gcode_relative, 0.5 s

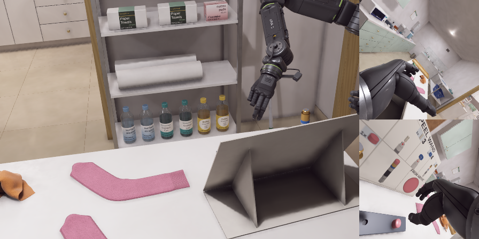R 565 -86 971, 38 -1 -93, 65 72 26, 40, tips 12 13 104, 20 66 105, 5 66 105, -8 34 55, -18 33 50. L 510 233 1182, 38 -92 0, -92 -38 5, 81, tips 13 10 103, 18 -89 104, 3 -89 105, -11 -90 102, -24 -88 86. Camera 1203 842 1613, -33 -80 -50, -91 41 -6

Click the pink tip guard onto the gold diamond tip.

T1 G91 G1 X43.7 Y-23.0 Z-53.4 A-3.6 B-4.1 C15.7 S40.5
T2 G91 G1 X0.0 Y-0.4 Z0.1
